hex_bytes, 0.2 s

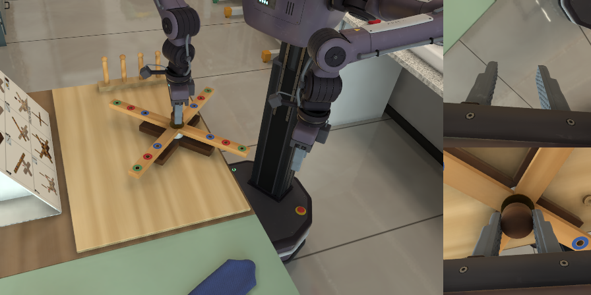R -64 749 976, 0 100 0, -19 0 98, 34. L 244 665 730, 0 100 0, 42 0 91, 44. Base. Camera 1674, 6 66 75, 100 -9 0

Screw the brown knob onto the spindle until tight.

7F97F8815800800800FFF8048007FF800800800992800800800
